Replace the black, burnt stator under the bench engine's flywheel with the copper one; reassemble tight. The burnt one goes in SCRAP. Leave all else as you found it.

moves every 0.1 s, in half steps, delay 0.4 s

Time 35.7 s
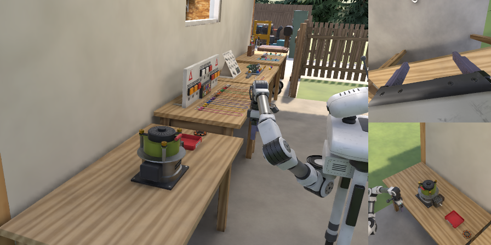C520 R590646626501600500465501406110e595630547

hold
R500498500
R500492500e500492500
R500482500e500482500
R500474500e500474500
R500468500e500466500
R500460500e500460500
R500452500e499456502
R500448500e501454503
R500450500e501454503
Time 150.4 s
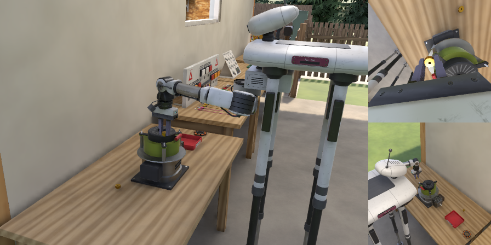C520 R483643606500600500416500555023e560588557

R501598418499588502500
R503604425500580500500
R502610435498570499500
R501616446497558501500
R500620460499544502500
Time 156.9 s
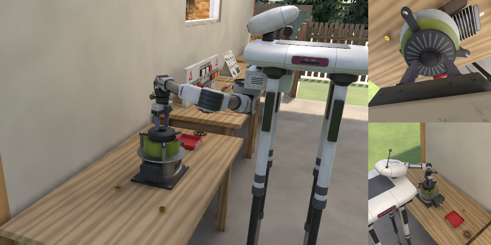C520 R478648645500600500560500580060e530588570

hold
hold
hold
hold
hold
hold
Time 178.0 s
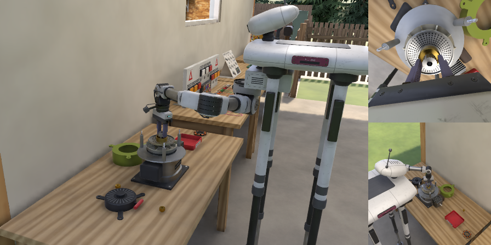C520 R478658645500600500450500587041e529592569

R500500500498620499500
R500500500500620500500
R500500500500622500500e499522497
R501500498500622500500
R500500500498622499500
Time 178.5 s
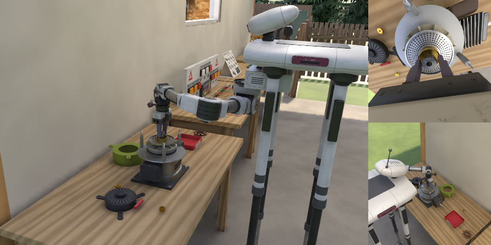C520 R478658645500600500556500583041e529597569

R500502500498622499500
R500500500500622500500
R500500500500620500500
R500500500500620500500
R500500500500622500500
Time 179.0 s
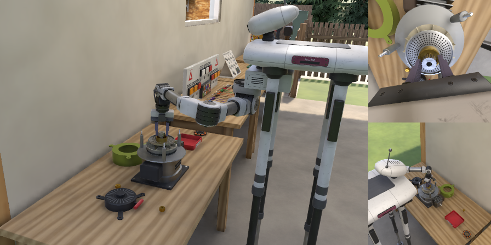C520 R478658645500600500599500487041e528601569

R498500499498622499500
R498500499497622501500
R500500500500620500500
R500500500500606500500e501518498
R500500500500588500477
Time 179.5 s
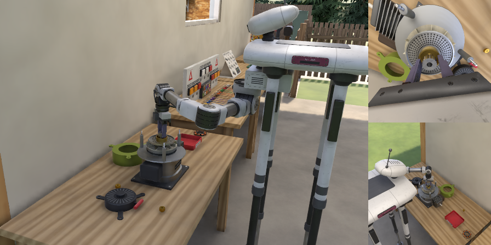C520 R478658645500600501533500406041e528605568

R500500500498552499500
R500500500
R500500500500502500500
hold
hold
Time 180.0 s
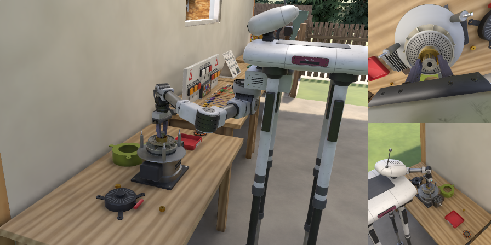C520 R478658645500600500444500417041e528608569

hold
hold
R500500500500466500500
R500500500500428500500
R500500500500402500500
R500500500500388500500
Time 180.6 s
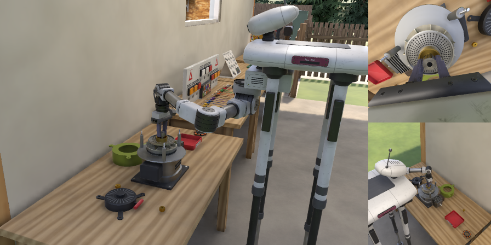C520 R478658645500600500441500419031e527608569

R500500500502380501500
R500500500502378501500e503496499
R500500500502378501500
R500500500502378501500
R500500500502378501500
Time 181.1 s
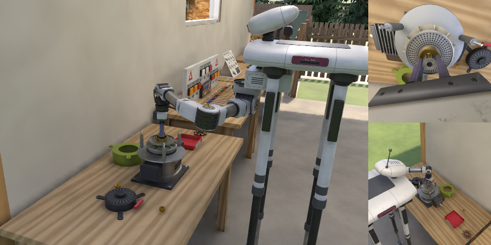C520 R478658645500600500513500401031e528606569

R500500500501378503500
R500500500501378503500
R500500500501378503500e502492501
R500500500499378502500
R500500500499380502500
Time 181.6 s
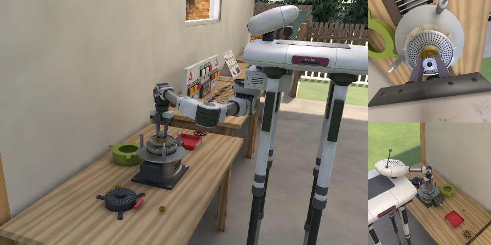C520 R478658645501600500595499468031e528603569

R500500500501380503500
R500500500499378502500
R502500501500378500500
R502500501500378500500e501484503
R502500501500378500500
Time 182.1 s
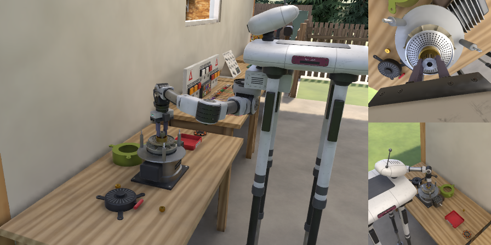C520 R478658645501600500571499570031e528599569

R502500501500378500500
R502500501500378500500
R502500501500378500500e503480503
R502500501500378500500
R502500501500382500500
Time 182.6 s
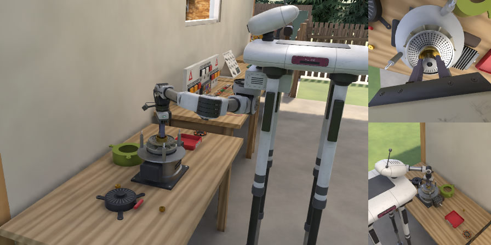C520 R478657645501600500469500595031e529594569

R502500501499394502500
R502500501499412502510e504484501
R502500501499448502500
R502500501499480502500
hold
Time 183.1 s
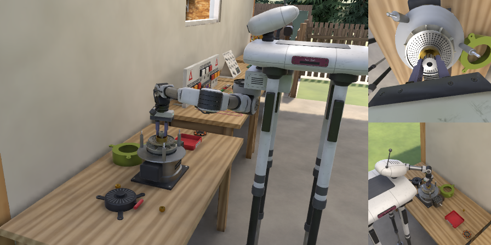C520 R478657645501600500401501516031e530588570

hold
R498500499500502500500
R498500499500506500500
R499500502500534500500
R499500502500568500500
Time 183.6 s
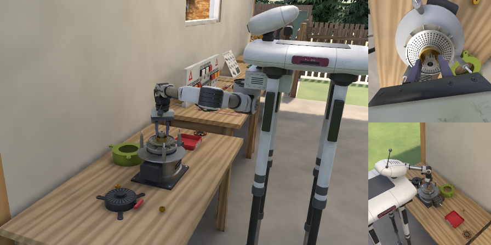C520 R479657645500600500401500484041e530586571

R500500500500598500500
R500500500500614500500
R500500500500620500500
R500500500500622500500
R501500498498622499500
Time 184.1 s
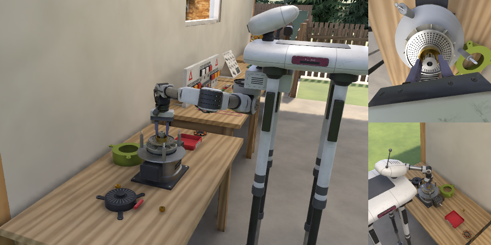C520 R478657645500600500402500517041e530587571

R500500500497622501500
R500500500500620500500
R500500500500620500500e497530497
R498500499500622500500
R500502500500622500500
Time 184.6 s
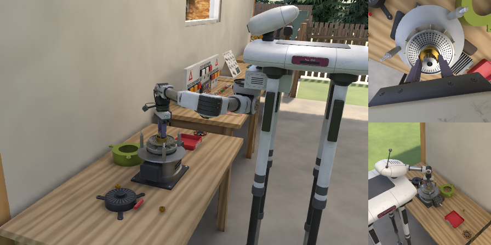C520 R478657645500600500471500596041e529593569

R500500500498622499500
R500500500498622499500
R500500500500622500500
R500500500500620500500
R501500498500620500500
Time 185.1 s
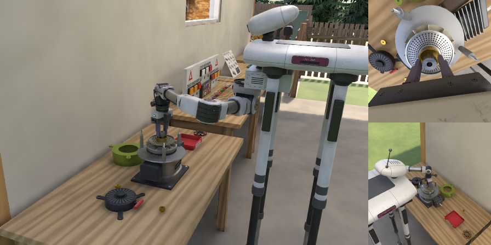C520 R478658645500600500572500569041e529599569

R500500500498622499500
R500500500498622499500
R499500502500622500500
R500500500500622500500
R501500498498622499500
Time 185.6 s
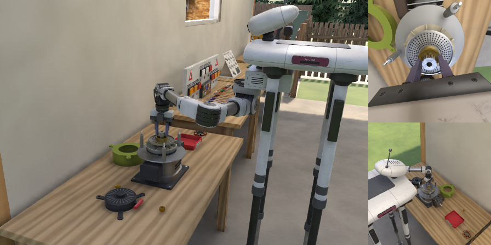C520 R478657645500600500594500467041e528602568

R500500500498622499500
R500500500500618500500e497520501
R500500500500606500500
R500500500500588500477
R500500500500552500500
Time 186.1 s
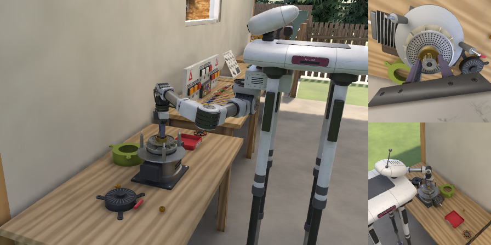C520 R478657645500600500511500401041e528605569

R500500500500520500500
hold
hold
hold
hold
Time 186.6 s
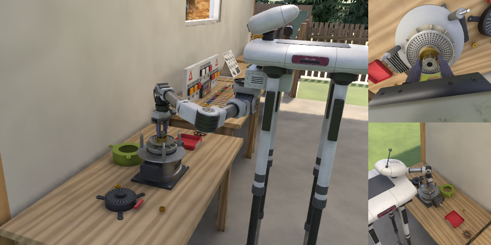C520 R478657645500600500441501419041e527608569

hold
R500500500500464500500
R500500500500428500500
R500500500500402500500
R500500500500388500500
R500500500500380500500
R500500500500378500500
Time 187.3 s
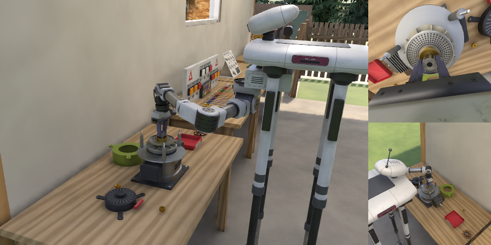C520 R478657645500600500449501414031e528608569

R500500500500378500500e503494497
R500500500502378501500
R500500500502378501500
R500500500502378501500
R500500500502378501500
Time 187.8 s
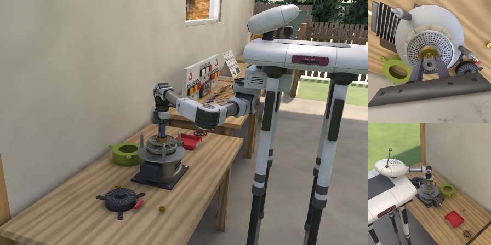C520 R478657645500600500545500411031e528604569

R500500500501378503500e505488497
R501500498501378503500
R501500498501378503500
R503500499499378502500
R502500501499378502500
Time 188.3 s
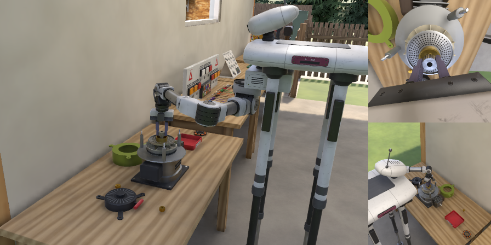C520 R478657645501600500600499500031e528601569

R502500501499378502500e502488501
R502500501499380502500
R502500501499380502500
R502500501499378502500
R502500501499378502500
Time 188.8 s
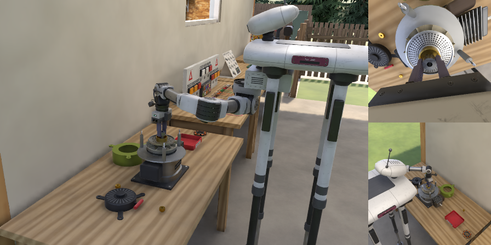C520 R478657645501600500544500590031e529597569

R502500501499378502500
R502500501499378502500
R502500501499382502500e503480503
R501500503499394502500
R501502503499412502510
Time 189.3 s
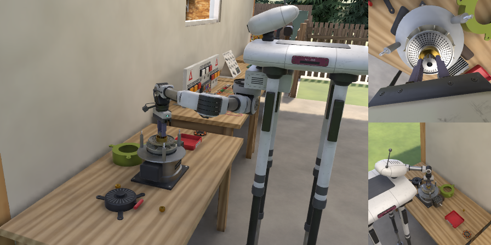C520 R478657645501600500439500580031e529592570

R501502503499448502500
hold
R500500500499498502500
R500498500500506500500
R500500500500534500500
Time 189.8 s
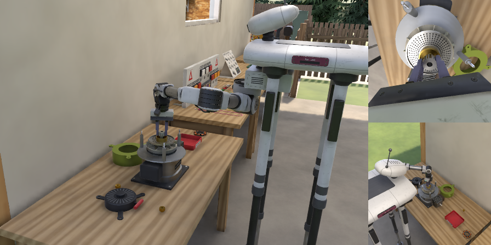C520 R478657645501600500400501493031e530586571

R500500500500568500500
R500500500500596500500
R500500500500614500500
R500500500500620500500
R500500500500622500500e497528495
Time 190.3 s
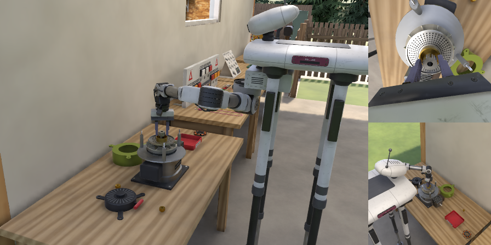C520 R478657645500600500400500494041e530586571

R500500500499622502500
R498500499499622502500
R500500500498620499500
R500500500498620499500
R500500500500622500500
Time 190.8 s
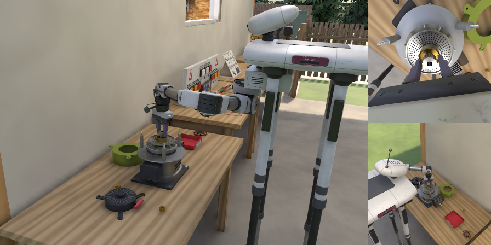C520 R479657645501600500441500581041e529592569

R500500500500622500500
R500500500500622500500
R500500500498622499500
R500500500498622499500e496522499
R500500500500622500500
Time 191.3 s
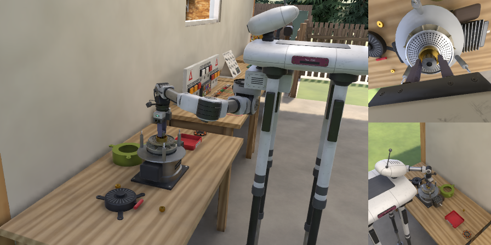C520 R478657645500600500546500589041e529597569

R500500500500622500500
R500500500500620500500
R500500500498620499500
R500500500498622499500
R500500500500622500500
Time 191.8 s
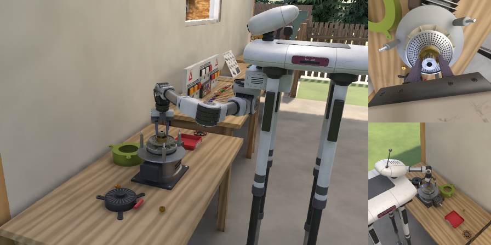C520 R478657645500600500600500498041e528602569

R500500500500622500500
R501500498498622499500
R500500500498618499500
R498500499500606500500
R500500500500588500477
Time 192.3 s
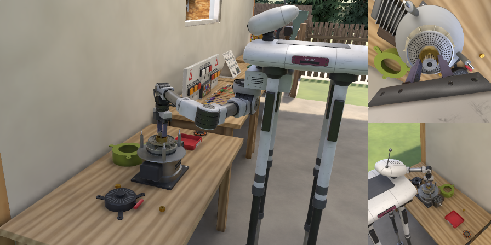C520 R478657645500600500543500410041e528605569

R500500500500552500500
R500500500500520500500
hold
hold
hold
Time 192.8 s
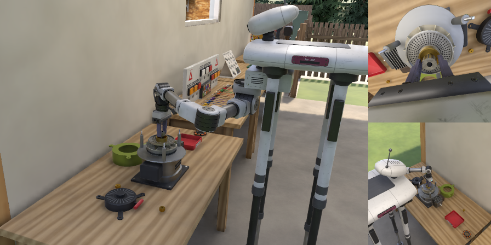C520 R478657645501600500448500414041e528607569

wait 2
R500500500500464500500e500502500
R500500500500428500500
R500500500500402500500
R500500500500388500500e500492500
R500500500500380500500
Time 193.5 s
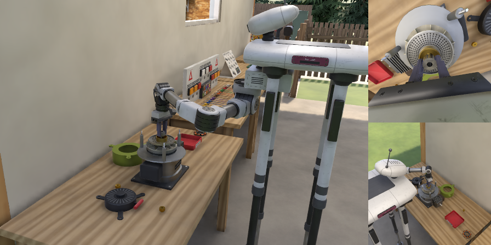C520 R478657645501600500443500418031e527607569

R500500500500378500500
R500500500502378501500
R500500500501378503500
R500500500499378502500e503492497
R500500500502378501500
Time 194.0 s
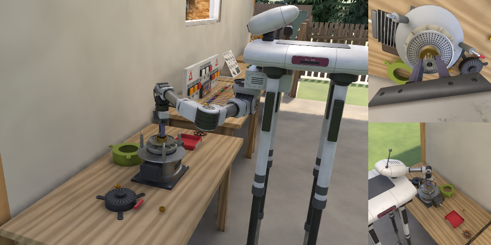C520 R478657645501600500535500406031e527606569

R500500500501378503500
R500500500499378502500
R501500498499378502500
R501500498499378502500
R503500499499378502500
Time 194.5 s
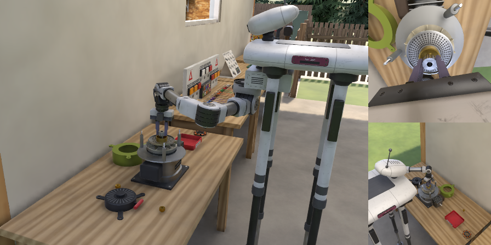C520 R478657645501600500599499489031e528603569

R502500501499378502500e502488501
R502500501500380500500
R502500501500380500500
R502500501500378500500
R502500501500378500500
